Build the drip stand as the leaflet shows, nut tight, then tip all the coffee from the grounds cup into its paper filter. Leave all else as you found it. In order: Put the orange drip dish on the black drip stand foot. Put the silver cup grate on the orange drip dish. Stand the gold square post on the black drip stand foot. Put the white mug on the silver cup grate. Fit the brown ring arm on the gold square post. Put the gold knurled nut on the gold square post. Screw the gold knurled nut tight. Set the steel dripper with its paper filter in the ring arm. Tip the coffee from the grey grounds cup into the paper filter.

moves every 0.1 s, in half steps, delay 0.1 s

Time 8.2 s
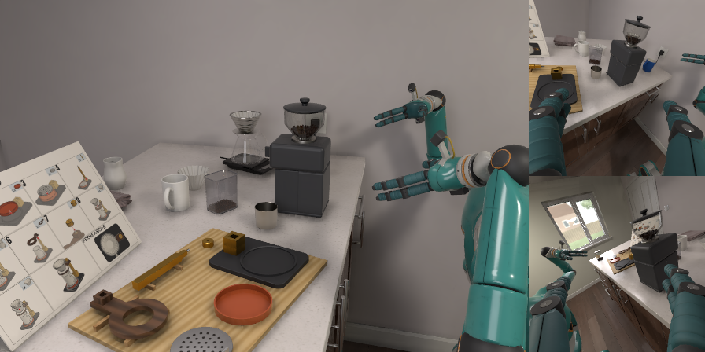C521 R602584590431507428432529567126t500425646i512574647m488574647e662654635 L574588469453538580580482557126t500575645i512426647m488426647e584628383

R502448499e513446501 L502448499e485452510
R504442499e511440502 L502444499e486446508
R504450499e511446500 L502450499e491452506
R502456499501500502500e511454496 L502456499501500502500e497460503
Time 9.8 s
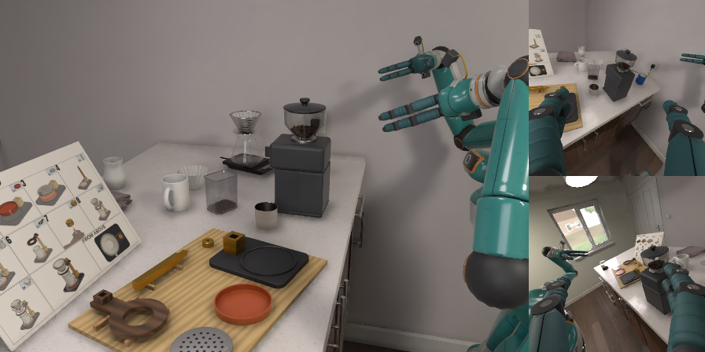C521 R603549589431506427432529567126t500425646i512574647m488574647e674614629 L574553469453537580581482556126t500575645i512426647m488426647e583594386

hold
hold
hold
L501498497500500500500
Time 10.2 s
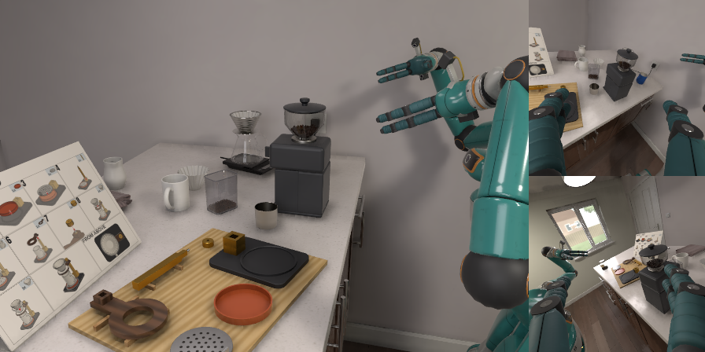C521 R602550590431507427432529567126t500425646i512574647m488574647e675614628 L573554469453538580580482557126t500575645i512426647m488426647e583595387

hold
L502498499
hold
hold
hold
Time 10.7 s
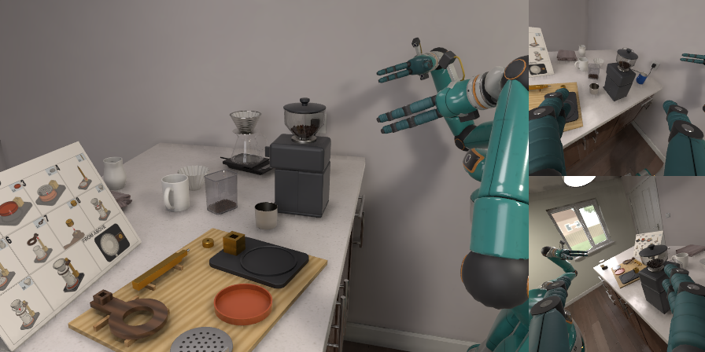C521 R602550590431507428432529567126t500425646i512574647m488574647e675614628 L573554469453538580580481557126t500575645i512426647m488426647e583595387

L480506493493502498500
L455512483485504495500
L428520475475506491500
L410526468468510489500
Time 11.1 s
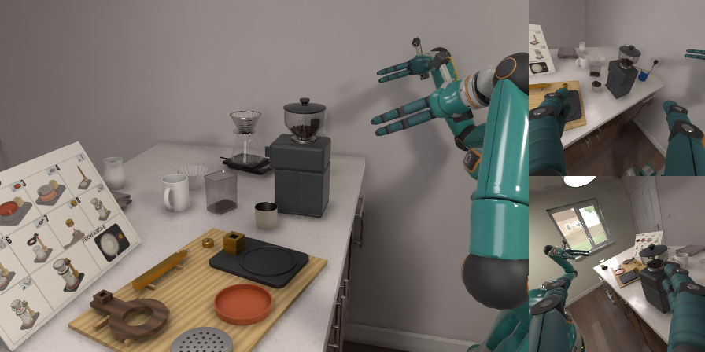C521 R602550590431507428432529567126t500425646i512574647m488574647e675614628 L569555468455543578581483556126t500575645i512426647m488426647e583595386

L405532466465510488500
R500500500 L407538466467508487500
L410546467468508489500
L413552470468508491500
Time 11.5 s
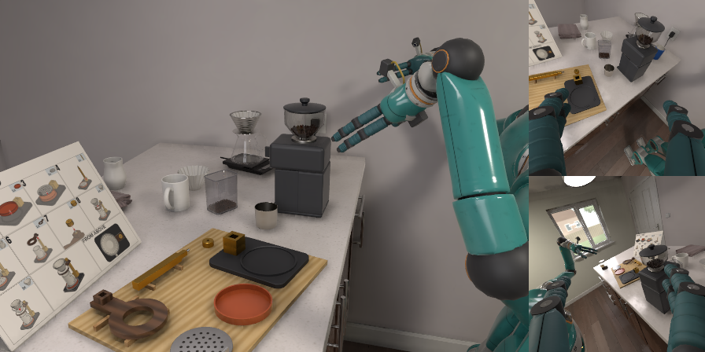C521 R602550590431507428432529567126t500425646i512574647m488574647e675614628 L549562460465564568584489553126t500575645i512426647m488426647e583589385

L416558471468508491500
L418562472470508490500
L423566472473508491500
L425568473473508491500
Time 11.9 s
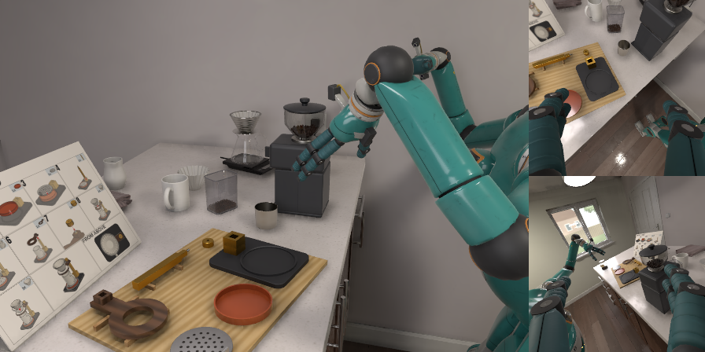C521 R602550590431507428432529567126t500425646i512574647m488574647e675614628 L531575454476581554587493549126t500575645i512426647m488426647e583581385

L428572475474506493500
L428574476474506493500
L432578479476506492500
L434580481476506494500
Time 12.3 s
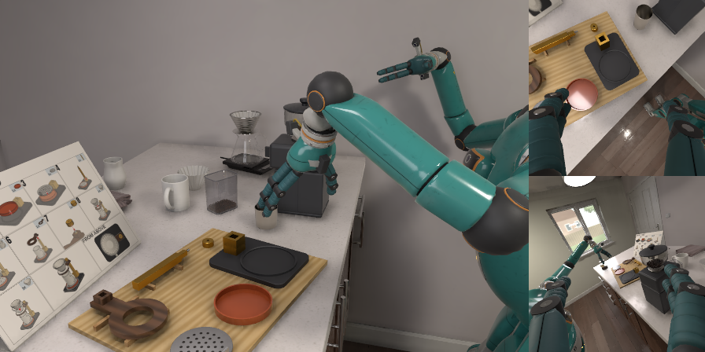C521 R602550590431507428432529567126t500425646i512574647m488574647e675614628 L515591448485591538589496545126t500575645i512426647m488426647e578574390

L436582480476506494500
L439584481476508494500
L439586481476508494500
L440582483478506494500
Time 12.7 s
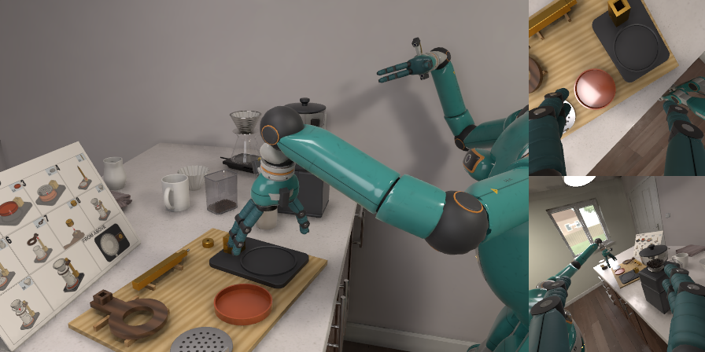C521 R602550590431507428432529567126t500425646i512574647m488574647e675614628 L501609442492597522591498541126t500575645i512426647m488426647e568581400

L451566485483504494500
L466546490486504497500
L483524496
hold
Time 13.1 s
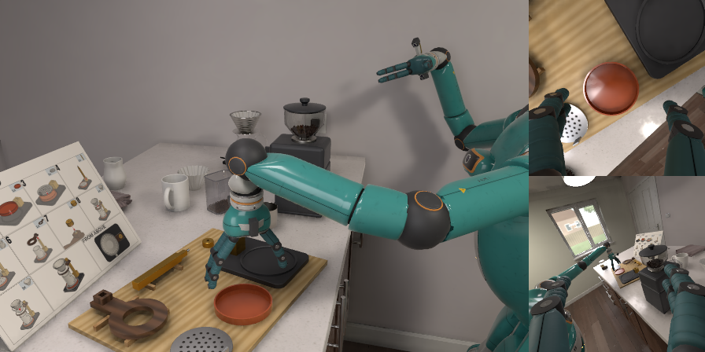C521 R602550590431507428432529567126t500425646i512574647m488574647e675614628 L490624439497600509593499537126t500575645i512426647m488426647e561585411

hold
hold
L496516500
L493532498
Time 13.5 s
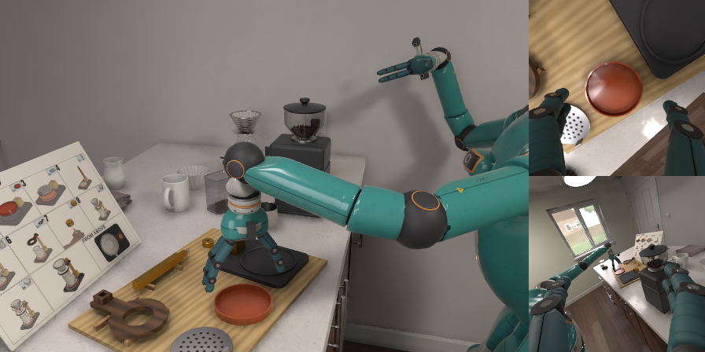C521 R602550590431507428432529567126t500425646i512574647m488574647e675614628 L490625439497600508593500537126t500575645i512426647m488426647e561585412

L495542498498498501500
L495544498
L497542499
L500536500
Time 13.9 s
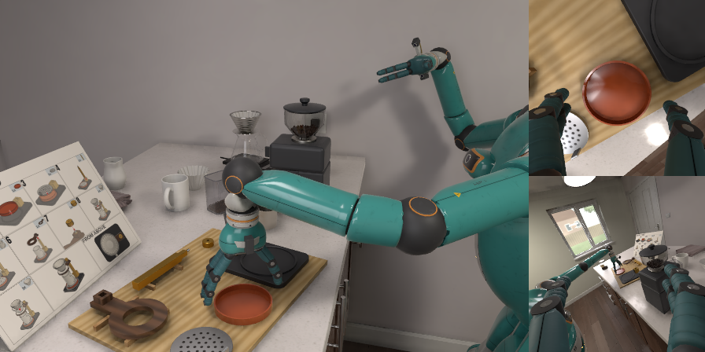C521 R602550590431507428432529567126t500425646i512574647m488574647e675614628 L488633438496600507593500538126t500575645i512426647m488426647e561588412

L500526500
L500518500
hold
hold
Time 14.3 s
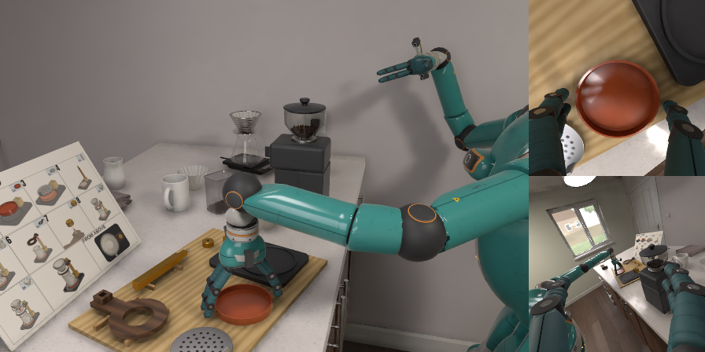C521 R602550590431507428432529567126t500425646i512574647m488574647e675614628 L488639438496600508593501538126t500575645i512426647m488426647e561591412

hold
Lt500495500i500505500m500505500
hold
Lt500495500i500505500m500505500
Lt500496500i500504500m500504500
Lt500496500i500505500m500505500
hold
Lt500497500i500504500m500504500
Lt500502500i500504500m500504500
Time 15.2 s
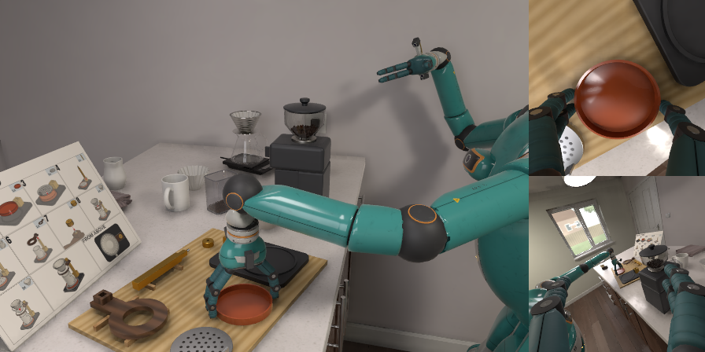C521 R602550590431507428432529567126t500425646i512574647m488574647e675614628 L488640438496600508593501538113t500567646i512436647m488437647e561591412

Li500504500m500504500
Lt500498501i500501500m500501500
Lt500491502i500502501m500502501
Lt500485502i500505501m500505501
Lt500486502i500507501m500507501
Li500510501m500510501
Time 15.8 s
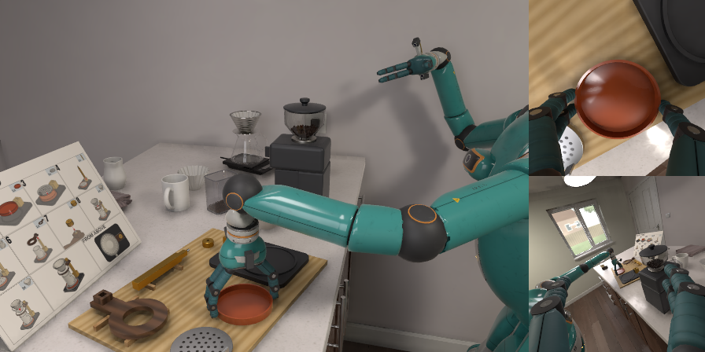C521 R602550590431507428432529567126t500425646i512574647m488574647e675614628 L488640438496600508593500538112t500566646i512437647m488438647e561591412

Li500511502m500511502
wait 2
L500488500
L501474502
L503460512
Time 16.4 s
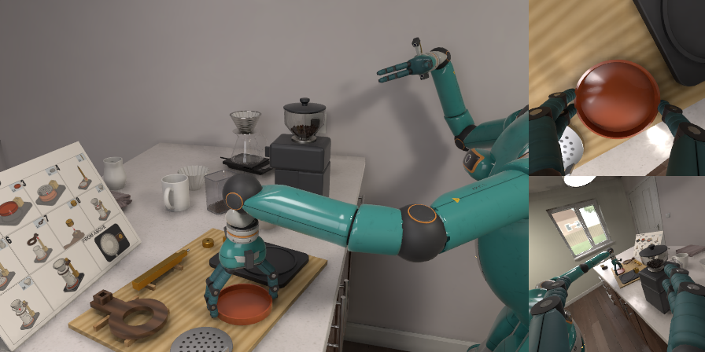C521 R602550590431507428432529567126t500425646i512574647m488574647e675614628 L488639438497600508593500538110t500565646i512438647m488438647e561591412

L508458527
L517472555500502500500
L525488580e493514516
L528498594500502500500e490520523
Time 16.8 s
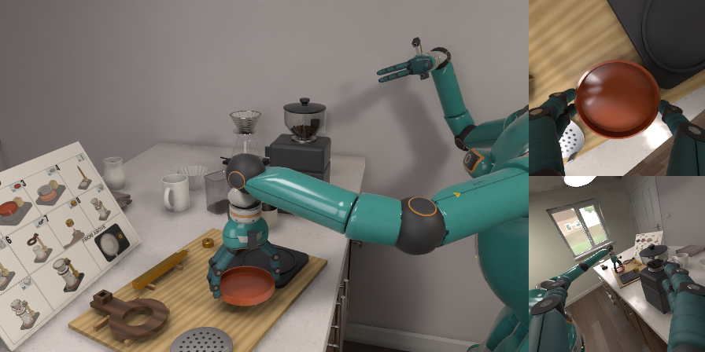C521 R602550590431507428432529567126t500425646i512574647m488574647e675614628 L490631444496600508593501537110t500565646i512438647m488438647e560588413

L530500598502504499500e489518528
L532498599e488514535
L530500593500502500500
L524500577500502500500
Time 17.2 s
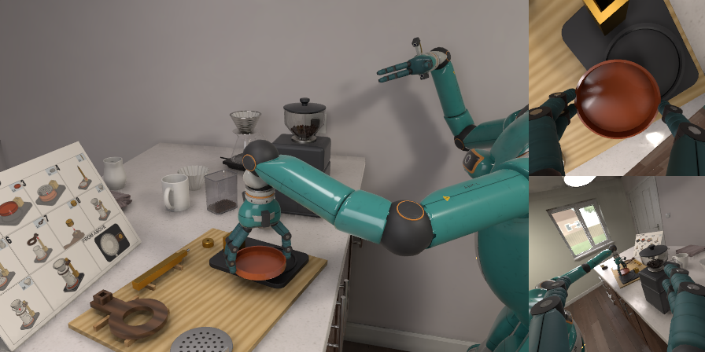C521 R602550590431507428432529567126t500425646i512574647m488574647e675614628 L497631465497600508594500535110t500565646i512438647m488438647e558592419

L517500554
L508500527
L503500507
hold
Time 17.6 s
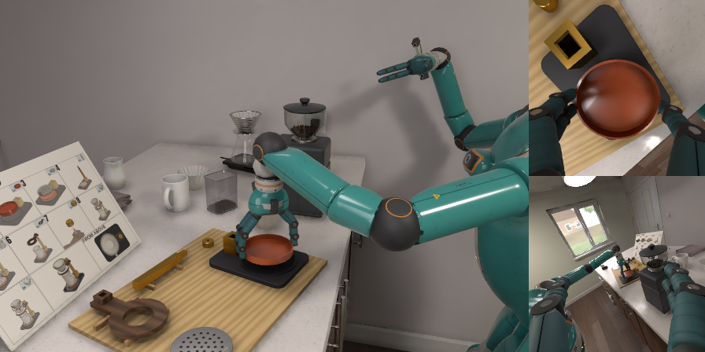C521 R602550590431507428432529567126t500425646i512574647m488574647e675614628 L501631478497600508594500535110t500565646i512438647m488438647e556593425

hold
hold
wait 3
L502502499
L502506499
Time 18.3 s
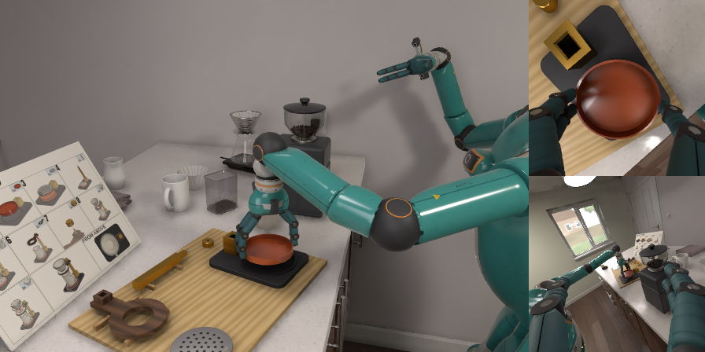C521 R602550590431507428432529567126t500425646i512574647m488574647e675614628 L501631478497600508594500535110t500565646i512438647m488438647e556593425

L501508497497502499500
L501510497
L501510497
L501510497498500501500
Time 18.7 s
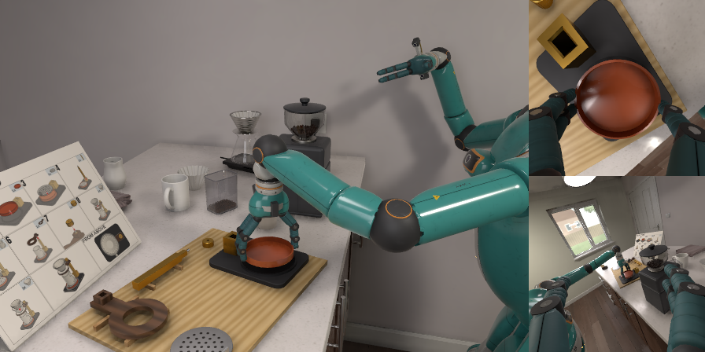C521 R602550590431507428432529567126t500425646i512574647m488574647e675614628 L501633477497600507594500534110t500565646i512438647m488438647e556594424

L502510499
L500510500
L500510500
L500510500
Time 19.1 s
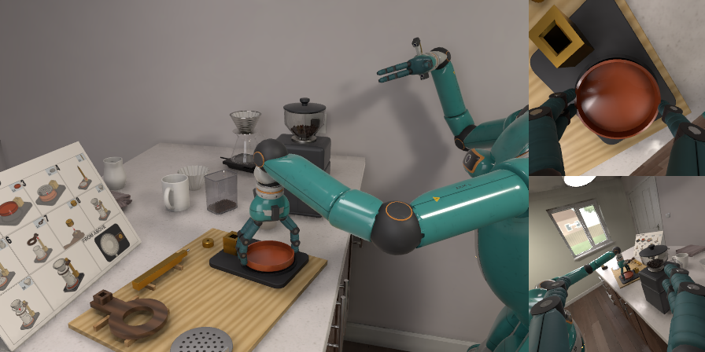C521 R602550590431507428432529567126t500425646i512574647m488574647e675614628 L501635477497600506594501534110t500565646i512438647m488438647e556595424

L501510502
L500512500
L500500500
L500498500
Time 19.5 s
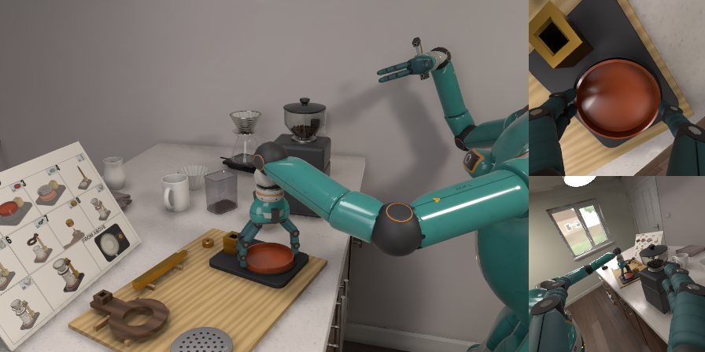C521 R602550590431507428432529567126t500425646i512574647m488574647e675614628 L501637477497600506594501534110t500566646i512438647m488438647e557596424

hold
hold
hold
hold
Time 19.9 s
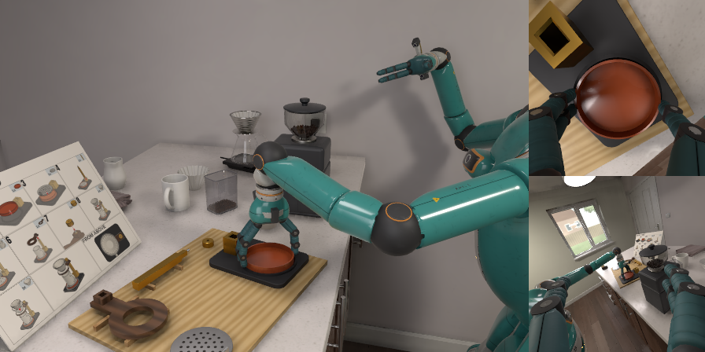C521 R602550590431507428432529567126t500425646i512574647m488574647e675614628 L501636477497600506594501534110t500565646i512438647m488438647e556595424

Lt500490502i500508501m500507501
Lt500496501i500503501m500503501
Lt500501500i500499500m500499500
Lt500502500i500498500m500498500
Lt500503500i500497500m500497500
Lt500504500i500496500m500496500
Lt500505500i500493500m500491500
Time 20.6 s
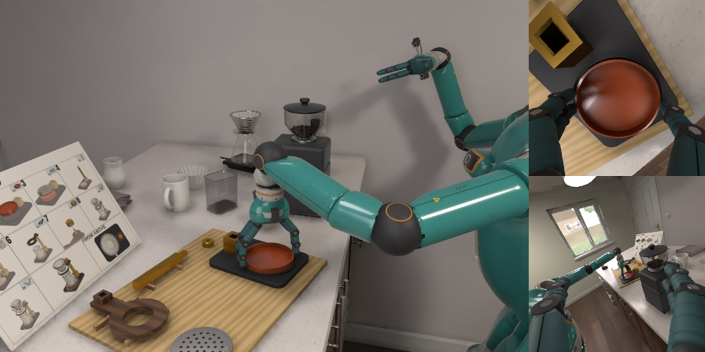C521 R602550590431507428432529567126t500425646i512574647m488574647e675614628 L501636477497600506594501534116t500568646i512435647m488436647e557595424

Lt500505500i500494500
Lt500503500m500496500
Lt500501500
hold
L502490499t500499500
L502476499
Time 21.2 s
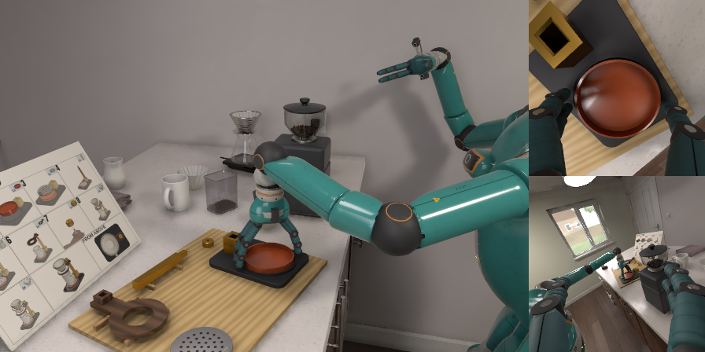C521 R602550590431507428432529567126t500425646i512574647m488574647e675614628 L501636477497600506594501534126t500574645i512428647m488428647e557595424

L499454498e496466500
L499438498e493452498
L499422498e493438498
L502416499e494428502
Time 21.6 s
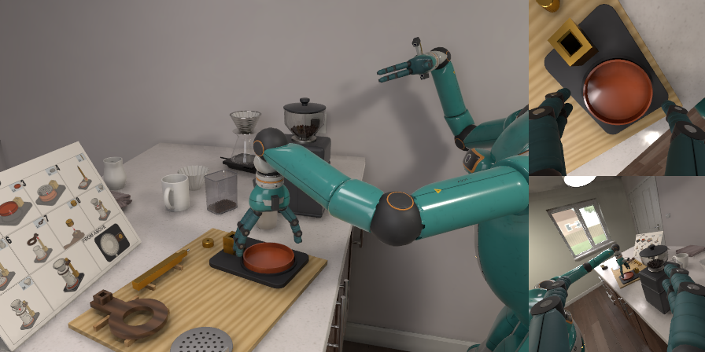C521 R602550590431507428432529567126t500425646i512574647m488574647e675614628 L501627477497600506594501534126t500573646i512428647m488428647e556589424

L500404500e498424505
L500404500e500424511
L500406500e501424514
L497402499e505420517
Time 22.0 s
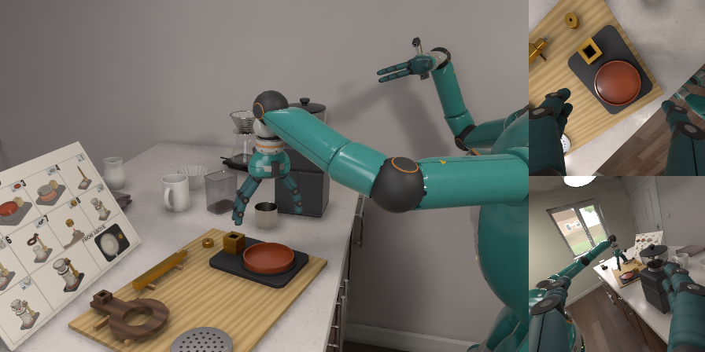C521 R602550590431507428432529567126t500425646i512574647m488574647e675614628 L502608476497600506594501534126t500573646i512428647m488428647e555573425

L500406500e506424521
L500406500e509426524
L500424500e508438525
L500446500e507458519
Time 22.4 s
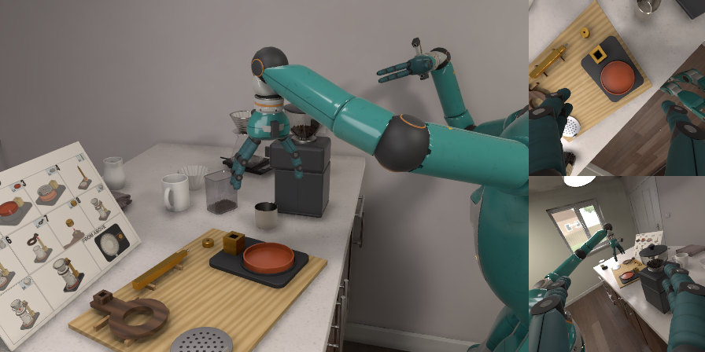C521 R602550590431507428432529567126t500425646i512574647m488574647e675614628 L502589476497600506594500534126t500573646i512428647m488428647e557556429

L500472500e504478511
hold
hold
hold
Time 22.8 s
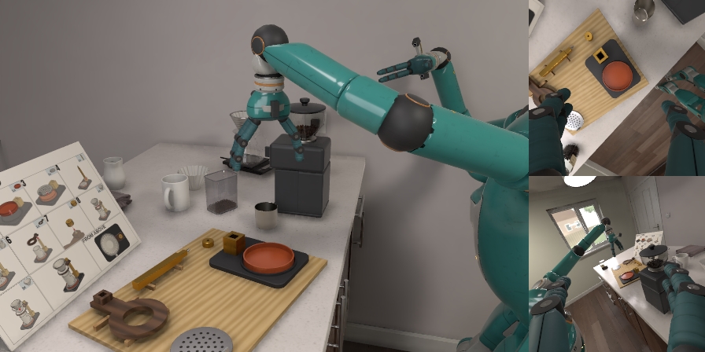C521 R602550590431507428432529567126t500425646i512574647m488574647e675614628 L502579476497600506594500534126t500573646i512428647m488428647e558550431

hold
hold
B501502499
B504507498
B507513496
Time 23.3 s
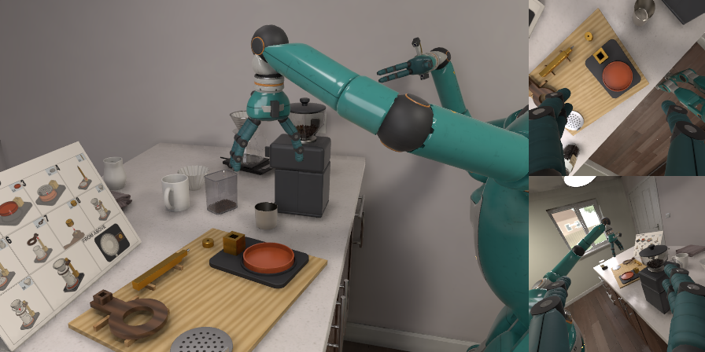C521 R602550590431507428432529567126t500425646i512574647m488574647e675614628 L502579476497600506594501534126t500573646i512428647m488428647e558550431

B510518494
B512523492
B514527490
B516530489
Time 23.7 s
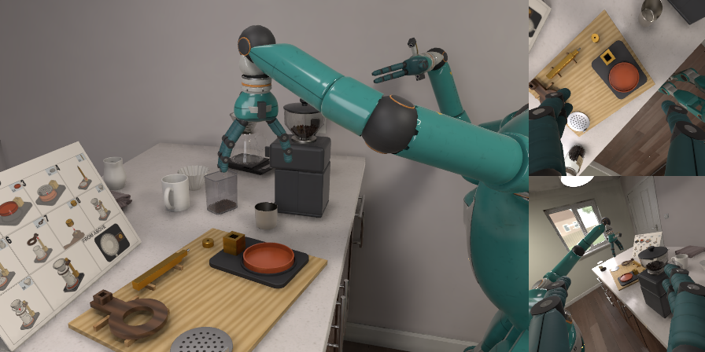C521 R596550586430507429433529568126t500425646i512574647m488574647e670614623 L494579475497600506595501532126t500573646i512428647m488428647e549551429

B518532488
B519534488
B519535488
B519536488
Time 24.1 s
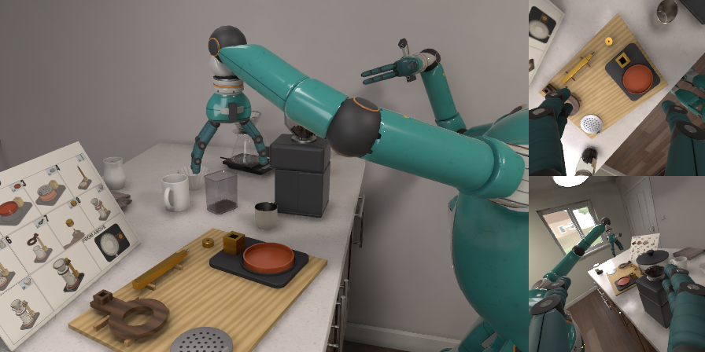C521 R586550580428507431436529571126t500425646i512574647m488574647e661614614 L480579472497600506596501529126t500573646i512428647m488428647e534550424

B519535487
B518534488
B517531489
B516528490
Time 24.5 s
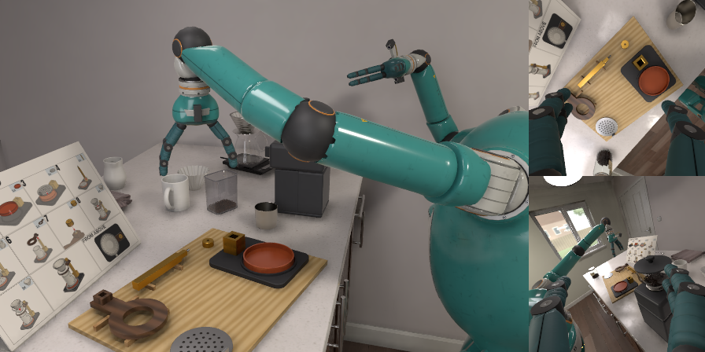C521 R574550573425507434438529573126t500425646i512574647m488574647e651614605 L464579469498600506597500525126t500573646i512428647m488428647e516550420

B513524491
B511520493
B508516494
B506511496
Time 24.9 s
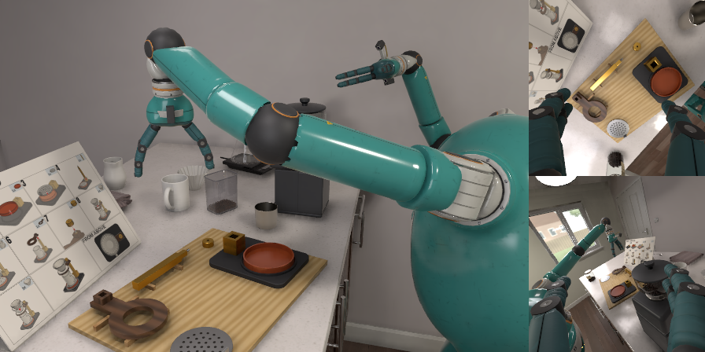C521 R566550569423507436440529575126t500425646i512574647m488574647e643614599 L453580468498600507597500522126t500573646i512428647m488428647e504551417

hold
hold
hold
hold
